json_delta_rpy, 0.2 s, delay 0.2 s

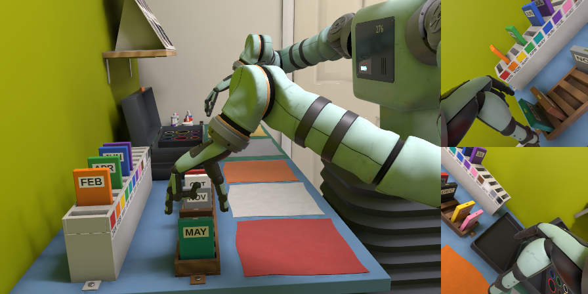R 415 -215 179, 0 0 -100, 100 0 0, 81, tips 13 -10 103, 18 89 104, 3 90 105. L 498 297 113, 0 0 -100, -100 0 0, 51, tips 13 4 105, 13 -83 105, 5 -37 62. Base. Camera 480 829 345, -4 -97 -25, -100 5 -3

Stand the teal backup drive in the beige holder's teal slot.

{"left": {"position": {"x": -0.4, "y": -0.4, "z": -9.0}}}
